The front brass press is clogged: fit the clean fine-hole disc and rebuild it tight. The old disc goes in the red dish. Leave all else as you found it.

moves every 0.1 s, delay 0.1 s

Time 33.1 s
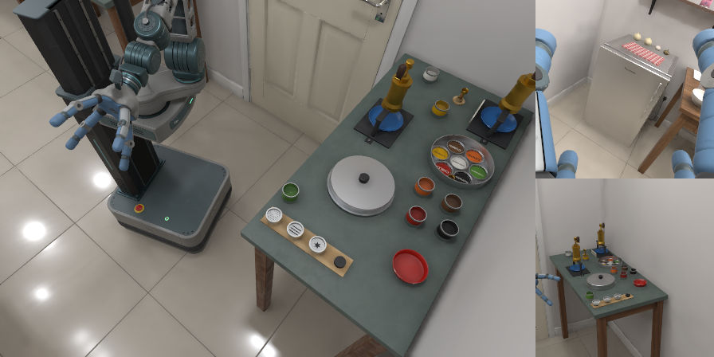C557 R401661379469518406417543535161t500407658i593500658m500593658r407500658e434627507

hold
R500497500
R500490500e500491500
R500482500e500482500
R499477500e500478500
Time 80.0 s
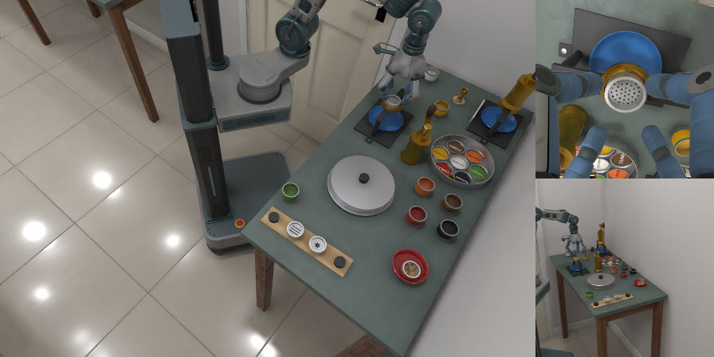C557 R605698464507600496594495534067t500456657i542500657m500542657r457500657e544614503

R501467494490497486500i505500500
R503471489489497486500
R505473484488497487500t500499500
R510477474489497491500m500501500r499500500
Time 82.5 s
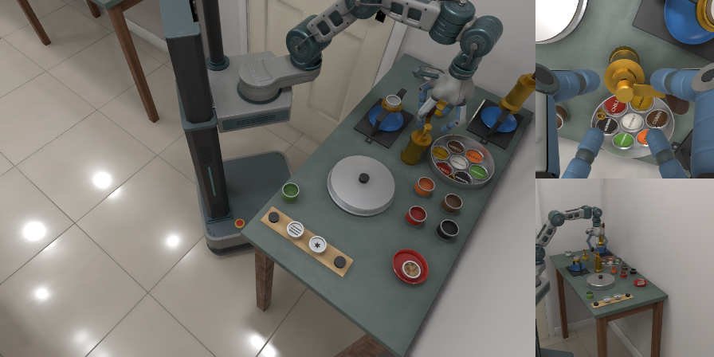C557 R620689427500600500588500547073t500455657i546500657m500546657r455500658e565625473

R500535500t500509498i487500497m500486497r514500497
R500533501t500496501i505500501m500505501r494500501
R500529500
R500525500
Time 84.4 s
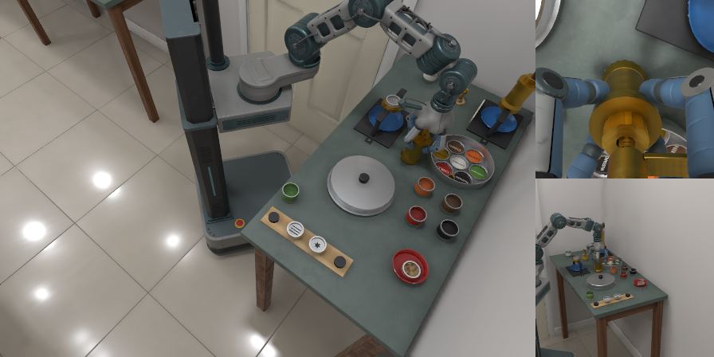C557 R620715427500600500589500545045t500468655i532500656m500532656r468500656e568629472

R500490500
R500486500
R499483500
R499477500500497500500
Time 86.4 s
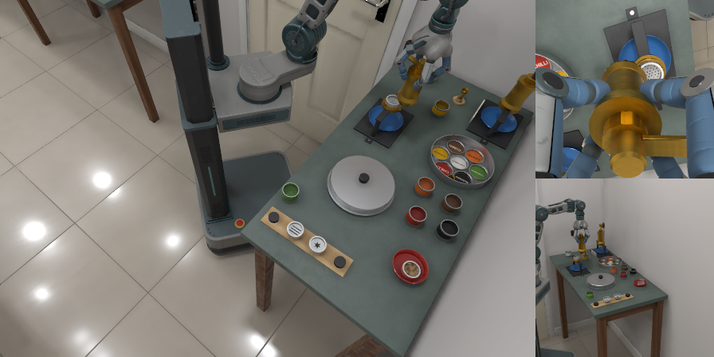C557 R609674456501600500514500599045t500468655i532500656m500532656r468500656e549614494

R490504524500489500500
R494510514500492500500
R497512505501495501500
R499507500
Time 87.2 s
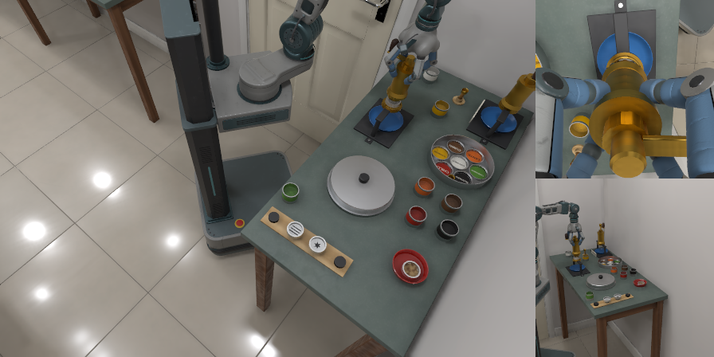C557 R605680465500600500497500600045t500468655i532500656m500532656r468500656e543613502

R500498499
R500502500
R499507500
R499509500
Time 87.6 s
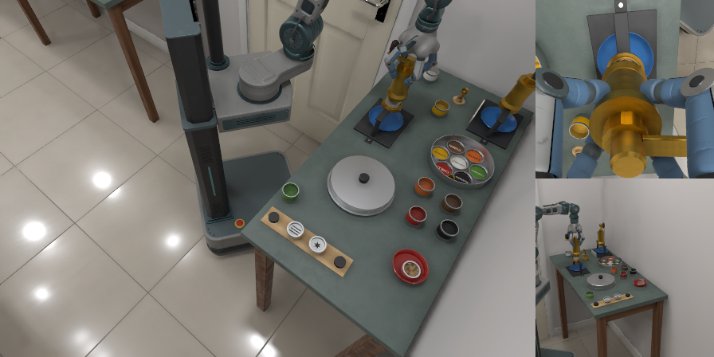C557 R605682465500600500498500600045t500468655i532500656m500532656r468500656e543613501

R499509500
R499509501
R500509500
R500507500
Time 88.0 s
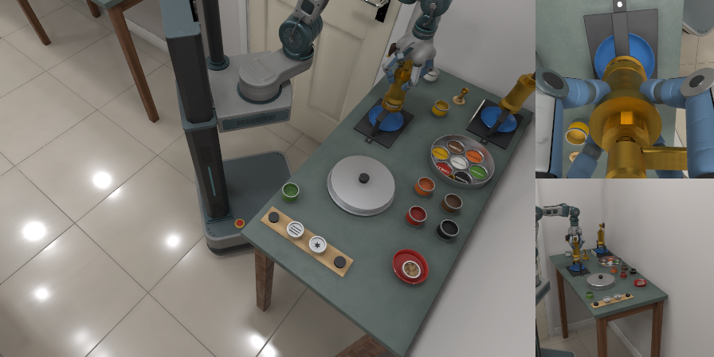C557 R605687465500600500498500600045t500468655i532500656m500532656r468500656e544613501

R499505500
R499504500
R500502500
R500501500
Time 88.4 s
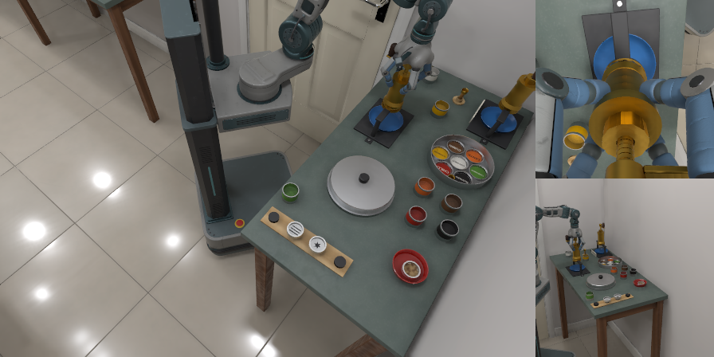C557 R605690465500600500498500600045t500468655i532500656m500532656r468500656e544613501

hold
R499499500t500535479i447500457m500447456r553500457
hold
hold
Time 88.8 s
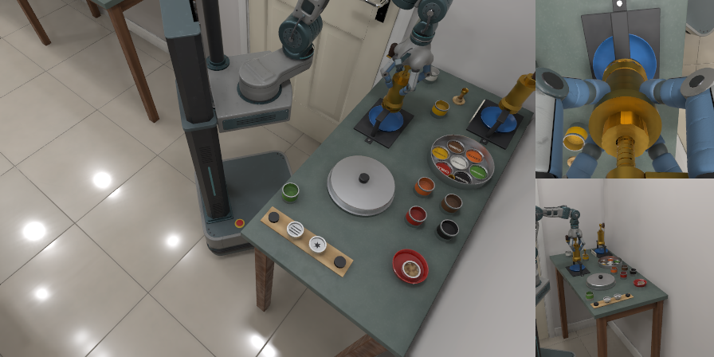C557 R605691465500600500498500600045t500468655i532500656m500532656r468500656e544613501

R500498500500509500500
R500498500500519500500
R500498500499535500500
R500498500499550500500
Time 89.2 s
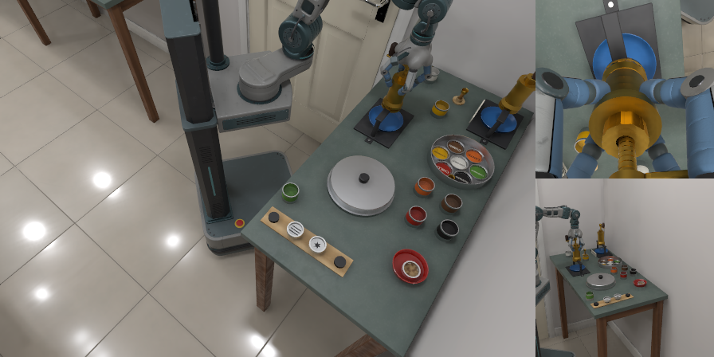C557 R605691465500600501518500598045t500468655i532500656m500532656r468500656e544613501

R500498500500556500500
R500498500500557500500
R500498500500558500500
R500498500500558500500
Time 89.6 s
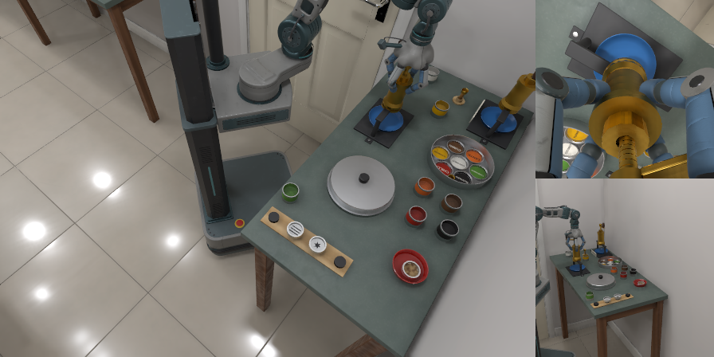C557 R605691465500600500585500553045t500468655i532500656m500532656r468500656e544614501

R500498500500557500500
R500498500500557500500
R500498500500558500500
R501498499500558500500
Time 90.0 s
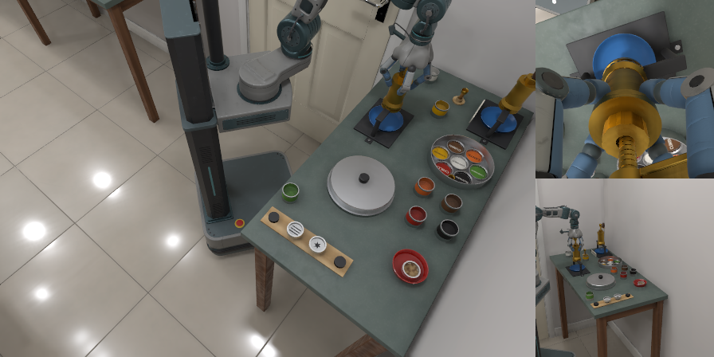C557 R605691465501600500595499470045t500468655i532500656m500532656r468500656e544614502

R500498499500557500500e502503501
R500498499500557500500
R500498499500558500500
R500498499501558500500
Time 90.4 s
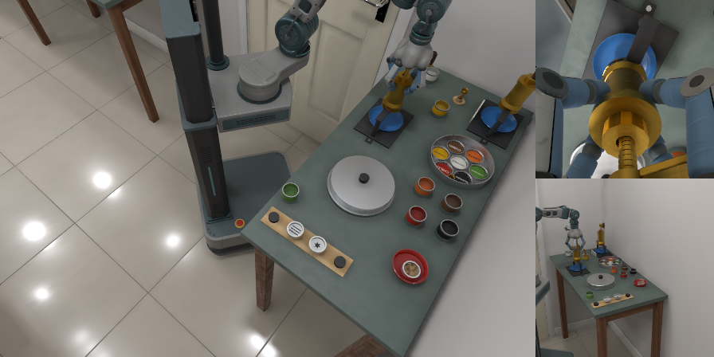C557 R605691465500600499539499408045t500468655i532500656m500532656r468500656e544615503

R500498499501558500500
R500498499500558500500t500535480r553500456
R500498499500557500500
R500500499500557500500t500527486i456500471m500456470r544500470
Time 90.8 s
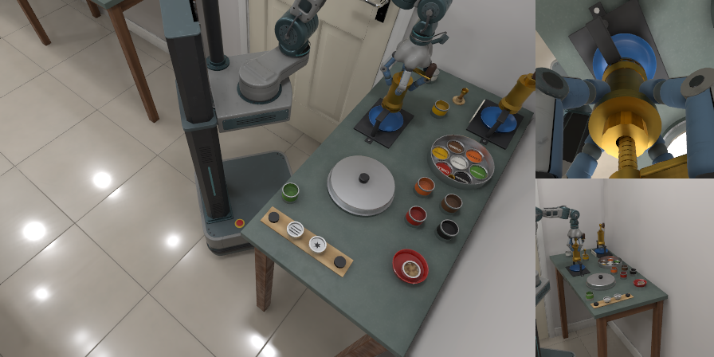C557 R605691465500600499455499411045t500468655i532500656m500532656r468500656e545615503

R500501499500558500500t500510496i483500493m500483493r517500493
R500500499500556499500t500499500i501500500m500501500r499500500
R500500499500545499500t500497500i503500500m500503500r497500500
R499501499500531500500t500495500i505500500m500505500r496500500
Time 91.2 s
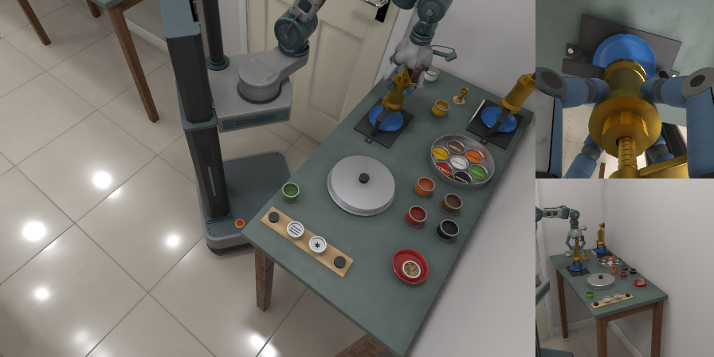C557 R605691465500600499404500473049t500466655i534500656m500534656r466500656e545615503

R499501500501513500500t500492501i508500501m500508501r492500501
R500501500501497500500t500491502i509500501m500508501r491500501
R500500500500482500500t500495502i509500502m500505501r493500501
R500500500500470500500i504500501r497500501e500504502
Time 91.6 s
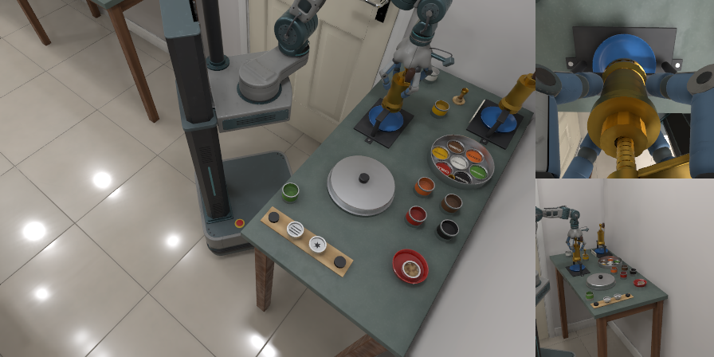C557 R605691464500600500401500484066t500457657i542500657m500542657r458500657e545615502

R500500500500457500500i501500500
R500500500500447500500i499500500m500501500
R501500499500443500500
R500500500500442501500
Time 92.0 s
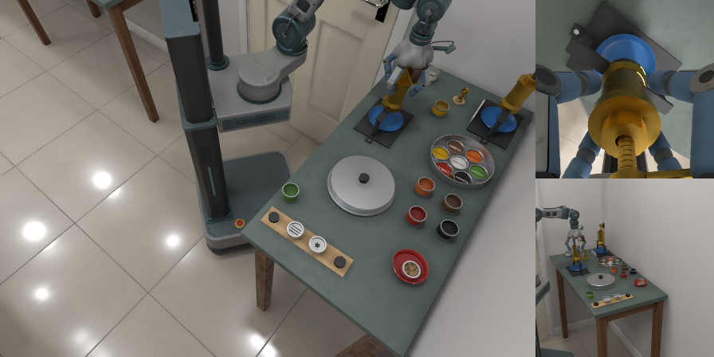C557 R605691464500600499433500426067t500457658i544500657m500543657r456500658e545616503

R499500501500441501500
R500500500500441500500
R500500499501442500500
R500500500500442501500
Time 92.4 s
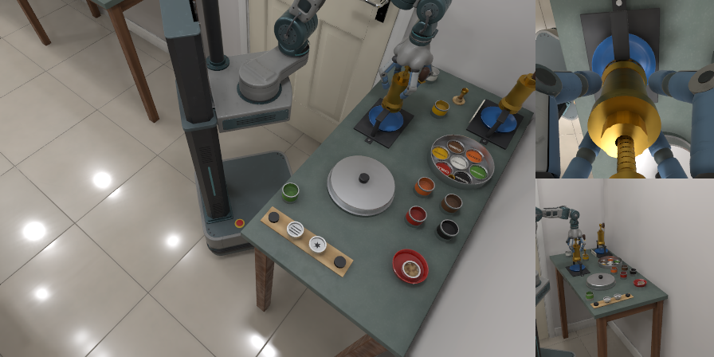C557 R605691464500600500514500401068t500457658i544500657m500543657r456500658e544615503

R500500500500442500500
R500500500500442500500
R500499500500442500500
R500499500500442500500
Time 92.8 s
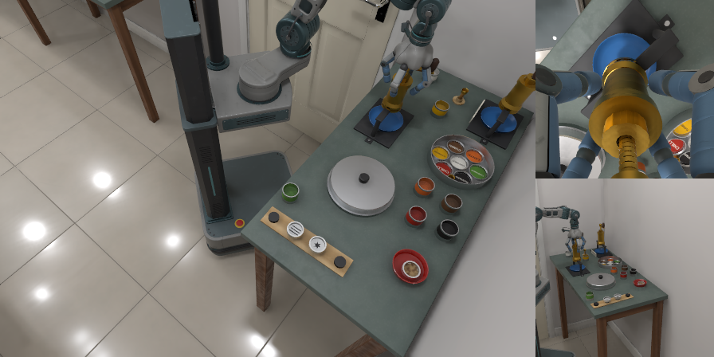C557 R605691464501600500585500447068t500457658i544500657m500544657r456500658e544614502

R500500501500442500500
R500500500499442500500e501502502
R500500500499442500500
R500500501500442501500
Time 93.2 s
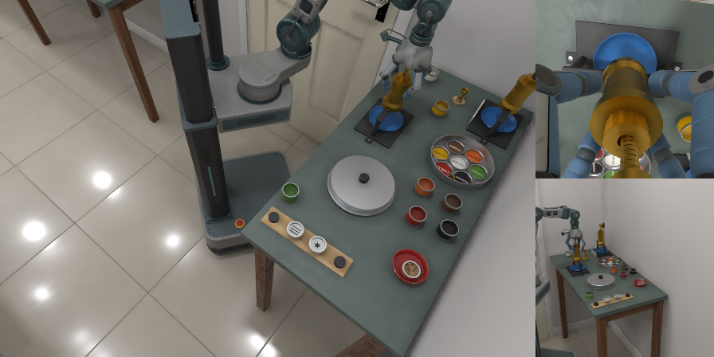C557 R605691464501600500595499531068t500457658i544500657m500544657r456500658e544614502

R500500499500442501500
R500500500500444500500t500506500i494500500m500495500r506500500
R500500501500455499500t500512500i488500500m500489500r512500500
R500499500499469500500t500512500i488500500m500489500r512500500
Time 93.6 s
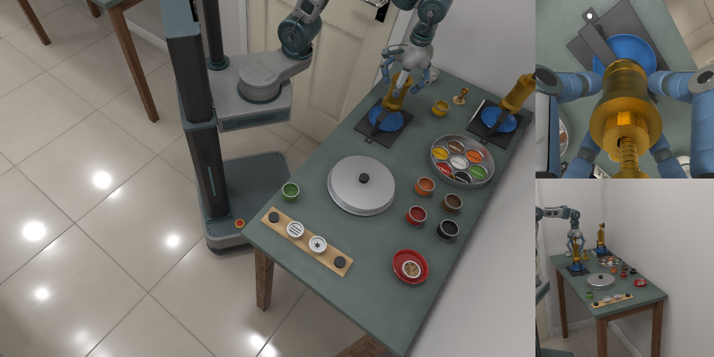C557 R605691465500600501541499591063t500460658i542500657m500542657r459500658e545614501

R500500499499484500500t500505500i495500500m500494500r506500500
R500500500500494500500m500499500
Rt500516493i476500490m500476490r524500489
Rt500530484i457500474m500457475r544500474
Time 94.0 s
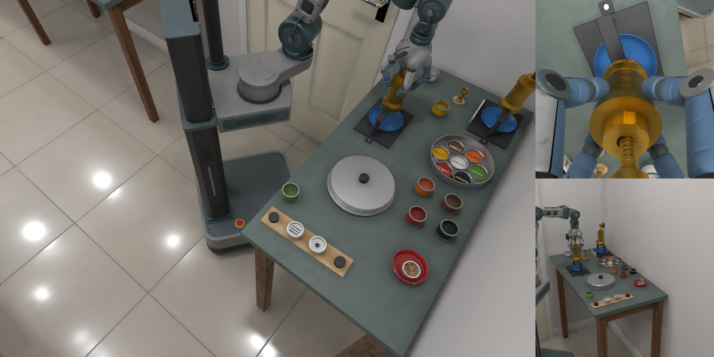C557 R605691464500600500520500598051t500466658i535500658m500536658r465500658e544613501

Rt500536479i449500465m500449466r551500465
Rt500533482i452500468m500452469r548500468
R500499501500505500500t500535479i449500463m500449464r551500463
R500499501500513500500
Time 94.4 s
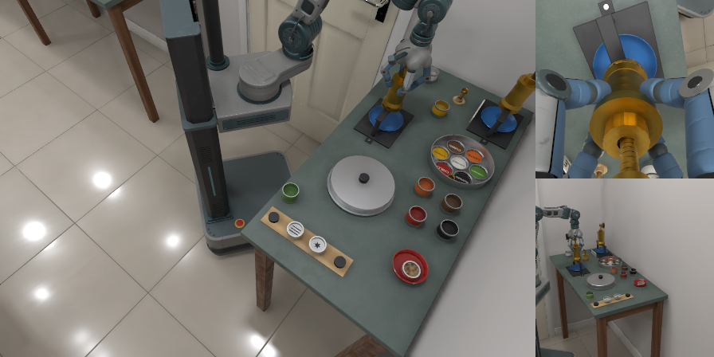C557 R605691464500600500521500598046t500469656i533500657m500534657r468500657e545613501

R500499501500527500500
R500499501500544500500m500449463r551500462
R500499501500554500500
R500499500500558500500t500536479i448500462m500448462r552500461
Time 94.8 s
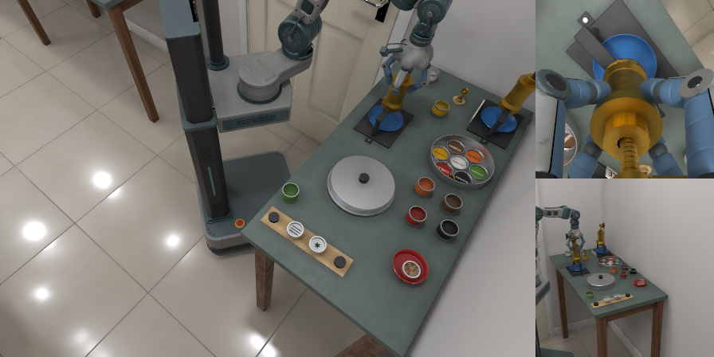C557 R605691464500600501565500576046t500469656i533500657m500533657r468500657e544614501

R500499500500558500500
R501499500500558500500
R501499500500558500500
R501499500500559500500
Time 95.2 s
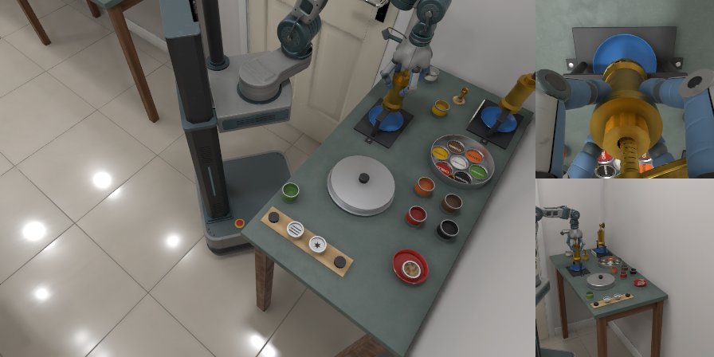C557 R605691465500600500600500499046t500469656i533500657m500533657r468500657e544614502

R501499500500559500500
R501499499500558500500e502504502
R501499499500558500500
R501499499500559500500t500535479i449500463m500449463r551500462
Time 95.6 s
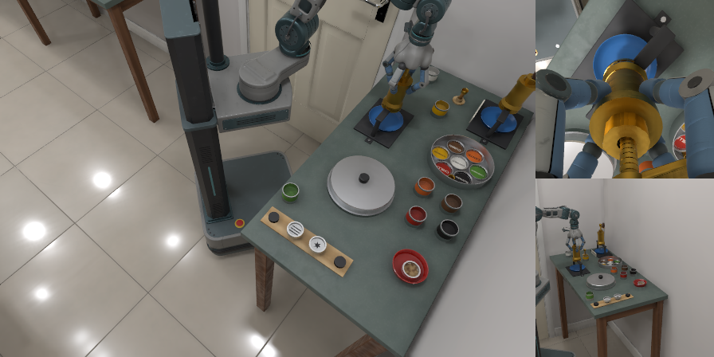C557 R605691465500600500563500423046t500469656i532500657m500533657r468500657e544614502

R501499499500559500500
R501499499500558500500
R500499499500558500500
R500499498501559500500t500536479i448500462m500448462r552500461
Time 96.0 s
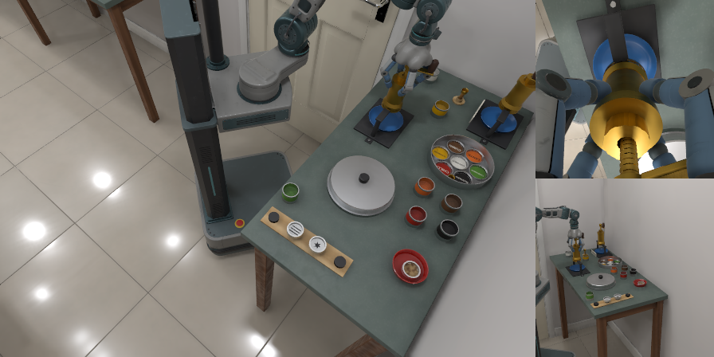C557 R605692465500600499481499402046t500469656i533500657m500533657r468500657e545615503

R500499498501559500500t500519491i470500485m500470485r530500485
R500499498500558500500t500500499i501500500m500501500r499500500
R499499499500551500500t500498500i502500500m500502500r498500500
R499499499500539499500t500496500i504500500m500504500r496500500
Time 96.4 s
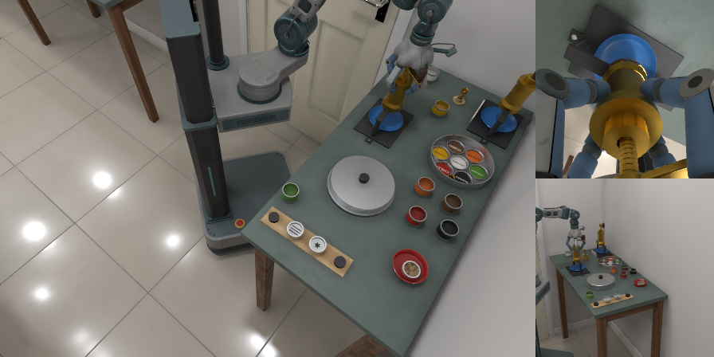C557 R605692465499600500413499450049t500467656i534500657m500535657r466500657e545615503

R499500499500523500500t500491500i508500500m500509500r491500500
R499500499500506500500t500490501i510500500m500510500r490500500
R500500499500489500500t500492501m500506500r493500500
R500500500500476500500t500497501i504500500r497500500
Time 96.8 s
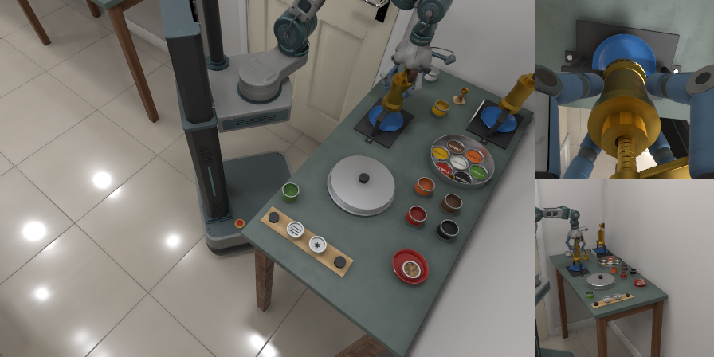C557 R605691464500600500404500473067t500458657i542500657m500543657r458500657e545615503

R500500500501463500500i500500501m500499500
R500500500501452500500i499500500e500502500
R500500500500445500500
R500500500500443500500
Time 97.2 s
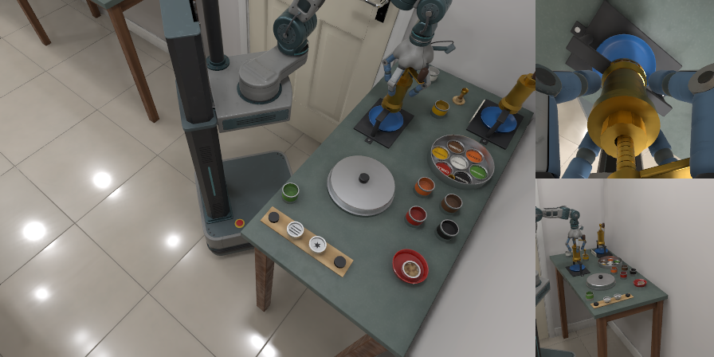C557 R605691465500600500436500424068t500456658i544500658m500544657r456500657e545615503

R501500499500443501500
R500500499500443501500
R499500501500443500500
R500500500500443500500
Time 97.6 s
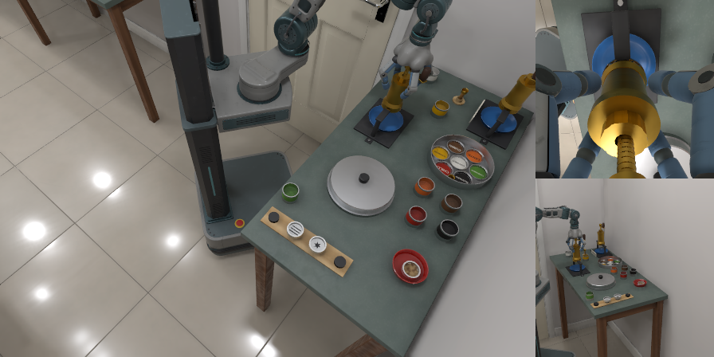C557 R605691465500600500516500401068t500456658i544500657m500543657r456500657e545615503

R501500500500443501500
R500500500500443501500
R500500500500442500500
R500500500500442500500
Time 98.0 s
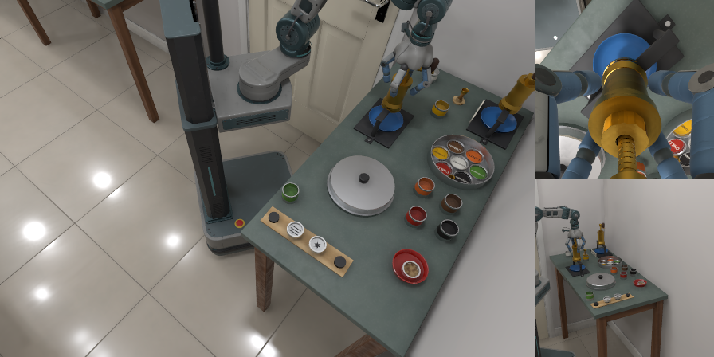C557 R605691465500600500585500448068t500456658i544500657m500543657r456500657e545614502

R500500500500443500500e501502500
R500500500500443500500
R500500501500443500500
R500500500499443500500m500500501
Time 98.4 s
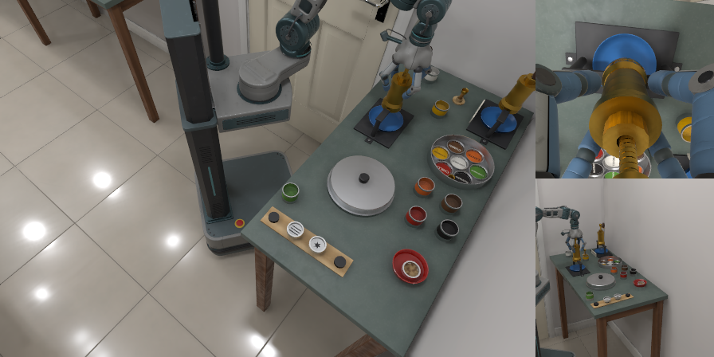C557 R605691465500600500595499531068t500456658i544500657m500543657r456500657e545614502

R500500500499443500500
R500499501500443500500
R500499500500443500500
R500500499500443500500
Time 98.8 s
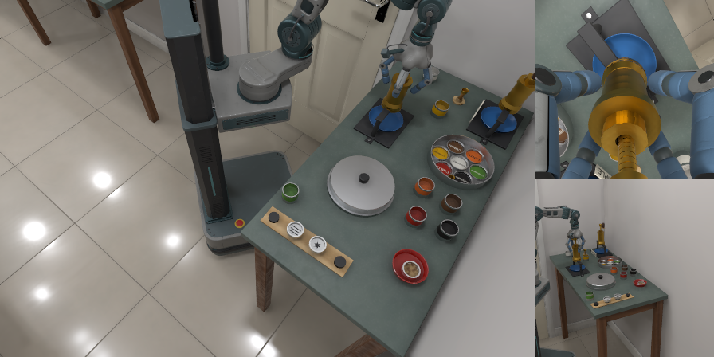C557 R605691465500600501539499592068t500456658i544500657m500544658r456500657e544614501

R500500500500450500500t500512500i489500500m500487500r512500500
R500500500499462500500
R500500500499476500500t500511500i488500500m500492499r512500500
R499500500500490500500i495500500r505500500
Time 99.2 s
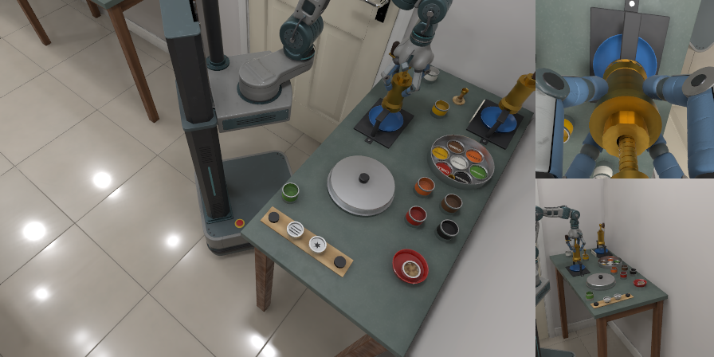C557 R605691465500600500474500597051t500466658i536500657m500535658r465500658e544613501

Rt500509497i489500496m500485495r512500496
R500500500t500519491i474500488m500469486r527500487
R500500500500500500500t500525487i464500480m500460479r538500479
Ri466500482m500462480r536500481
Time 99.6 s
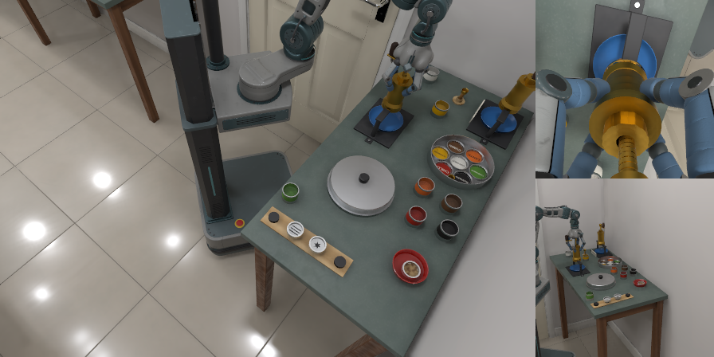C557 R605691465500600500470500595047t500468657i533500657m500534658r467500657e544613501

Rt500528485i460500476m500456474r541500475
R500499500500506500500t500533482i454500470m500451467r547500468
R500499500500517500500t500534481i453500468m500449465r548500466
R500499500500530500500i452500467m500448464r549500466
R499499500499542500500
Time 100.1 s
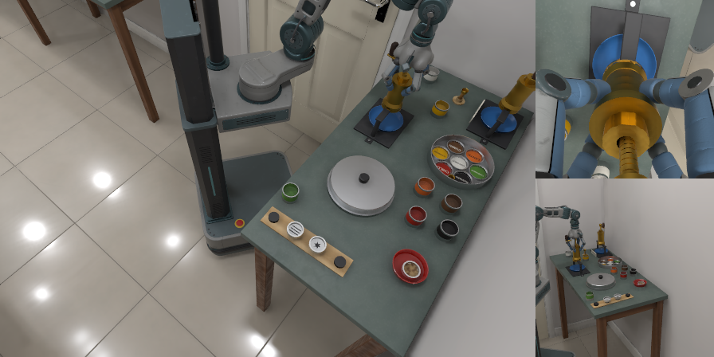C557 R605691465499600501481499598046t500468657i532500657m500533657r468500657e545613500

R499499500499550500500m500449464
R500499500500553500500e500503504
R500499500500552500500
R499499500499552500500
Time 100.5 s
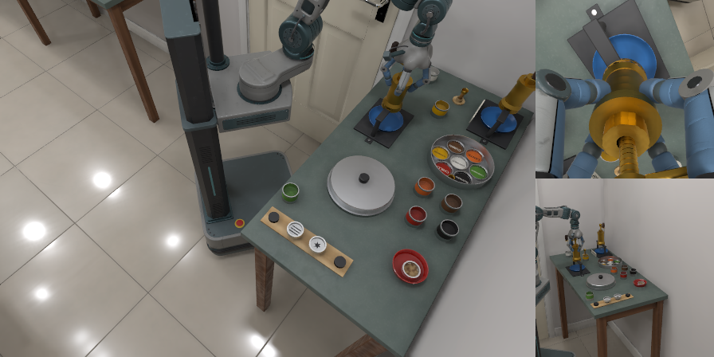C557 R605692465500600501548499587046t500468657i532500657m500533657r468500657e545614501

R500499500499553500500
R500499500500553500500
R500499500500552500500
R500499500500552501500
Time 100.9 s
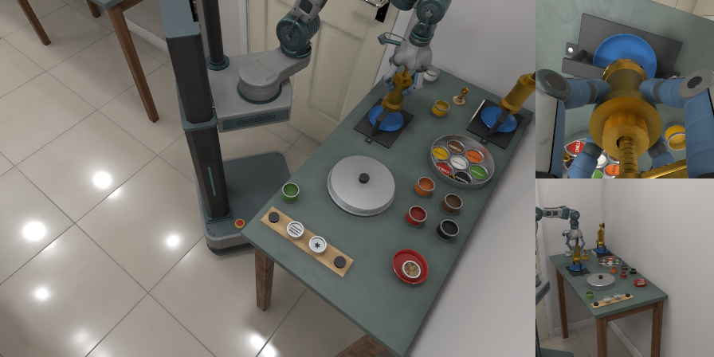C557 R605692465501600500596499527046t500468657i532500657m500533657r468500657e544614502

R500499500500553501500
R500499500500553500500
R500499500500552500500
R500499500500552500500
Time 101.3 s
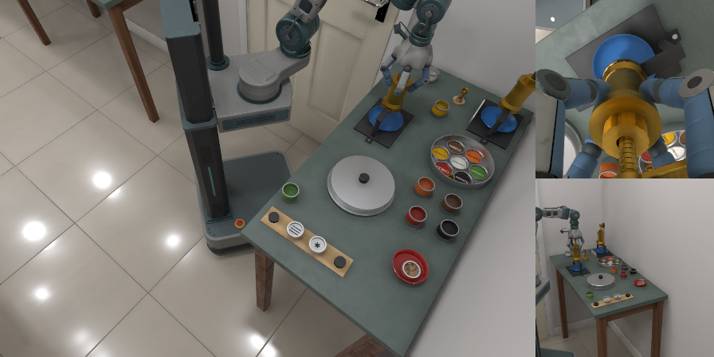C557 R605692465501600500587500451046t500468657i532500657m500533657r468500657e544614502

R500499500500552501500
R500499500500553500500
R501499499501553500500
R500499499501552500500
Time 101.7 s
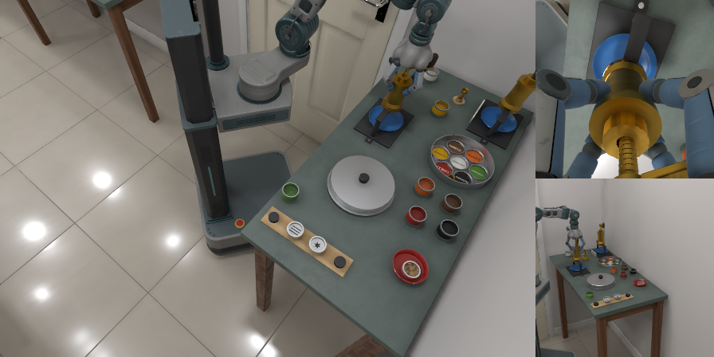C557 R605692465500600499527499404046t500468657i532500657m500533657r468500657e544614503

R500499499500549500500e501503501
R500499499500545500500
R500499499501538500500
R500499499501531500500
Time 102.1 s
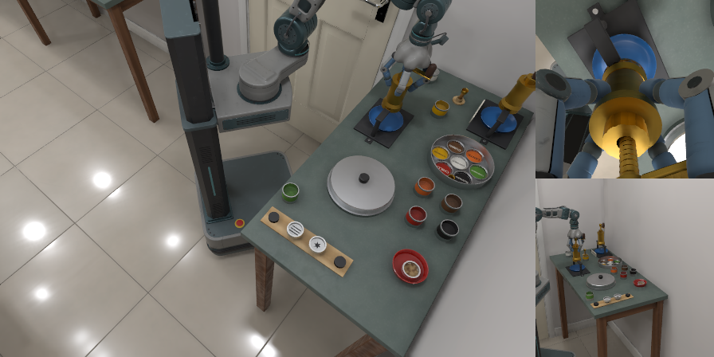C557 R605692465500600499456499410046t500468657i532500657m500533657r468500657e545615503

R500500500500497500500
Rt500531483m499447464r551501465
hold
hold
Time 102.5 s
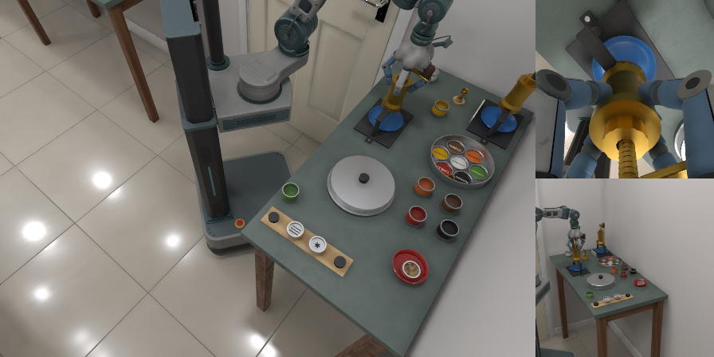C557 R606692465500600499449499414046t500470656i530500656m500535658r465500657e545615503

Ri455501468m499447464r551501464
Rt500532482i453501466m499446461r553501462
R497500499500506500500i453501466m499445461r553501462
R497500499500513500500i453501465m498445461r553501461
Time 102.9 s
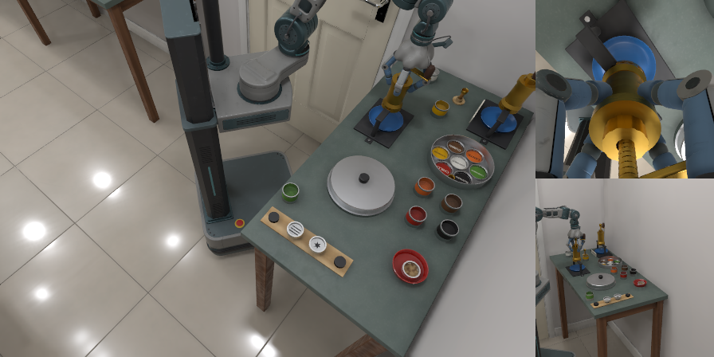C557 R606692465500600499448499415046t500470656i530500656m500535658r465500657e545615503

R497500499501515500500i453502465m498445460r554501461
R497500500501513500500i453502465m498445460r554502461
R497500500500510500500t500533482i452502465m498445460r554502461
Ri452502464m498444458r554502459
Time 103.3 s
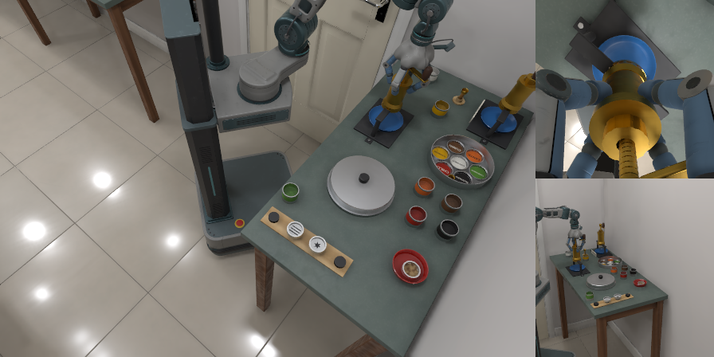C557 R606692465500600499434499425046t500470656i531500657m500534658r466500657e545615503

R498500499501504500500i451502463m498444458r554502459
Ri451502464m498444459r553502460
Ri452502465m498445459r553502460
Rt500533482i452502465m498445460r553502460
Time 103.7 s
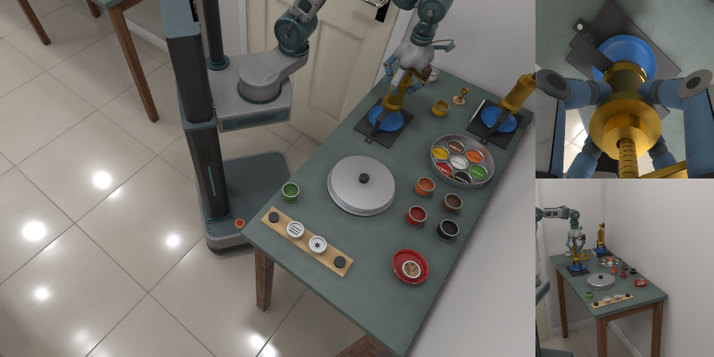C557 R606692465500600499433499425046t500470656i531500657m500534658r467500657e545615503

Rt500532482i452502465m498445460r553502460
R498500500500507500500i452502465m498445459r553502460
R498500500500511500500i452502465m498445459r553502460
R498500500501510500500i452502464m498444458r553502459
Rt500533482i451502464m498444458r553502459
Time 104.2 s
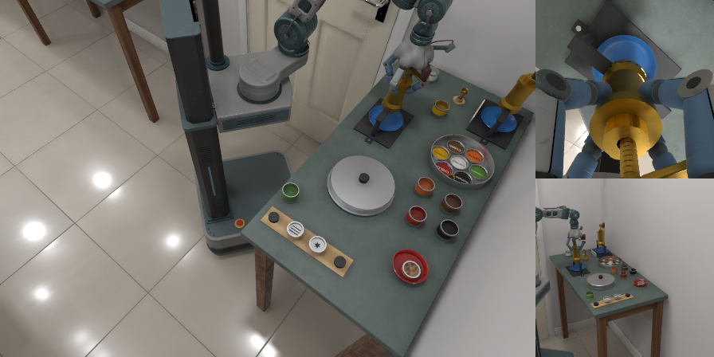C557 R606692465500600499430499429046t500470656i531500657m500534658r467500657e545615503

Ri451502463m498444457r554502458
Ri451502463m498444457r554502458
Rt500527486i458502473m498452469r546502469
Rt500511496i482501493m499479492r520501492
Rt500499500i501500500m500501500r499500500
Rt500497500i503500500m500503500r497500500
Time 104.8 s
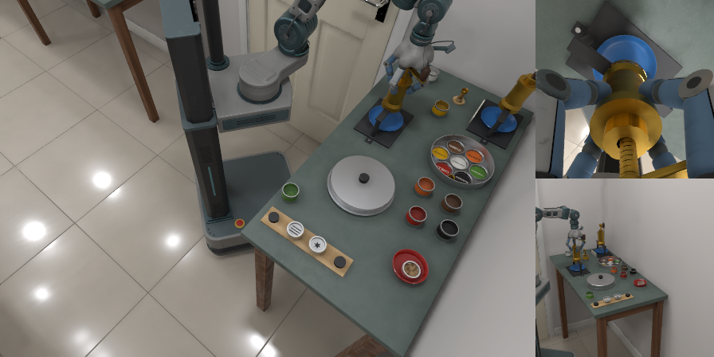C557 R606692465500600499428499430046t500469656i532500657m500534658r467500657e545615503

Rt500496500i504500500m500505500r495500500
Rt500494501i506500500m500506500r494500500
Rt500493501i506500500m500504500
R500500500500501500500t500495501i506500500
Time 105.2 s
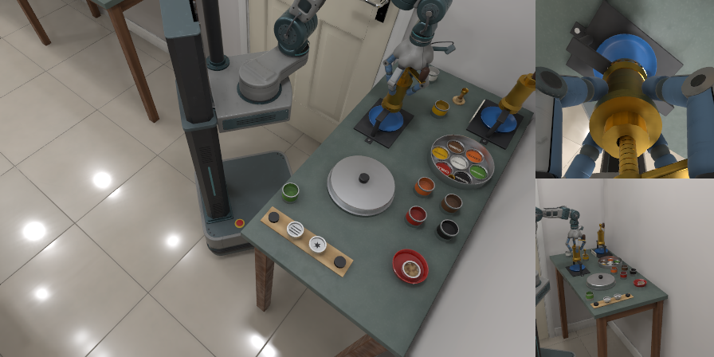C557 R605692465500600500426500433056t500464656i537500657m500539658r462500657e545615503

Rt500495500i508500500m500504499r496500500
R500493500t500485500i520500499m500515499r485500500
R500485500t500477500i531500498m500523499r477500500
R500476500t500480500i521500499m500520500
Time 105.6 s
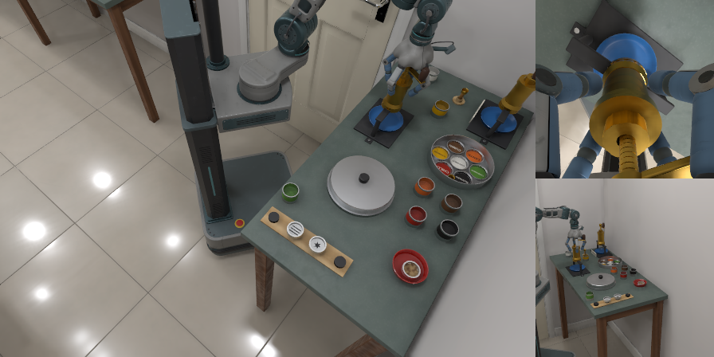C557 R605691465500600500426499433070t500456657i547500657m500544657r456500657e545615503

R499468500499500499500i509500500r487500500
R498459499497500495500i499500501
R498452500494500490500
R497450501492500486500
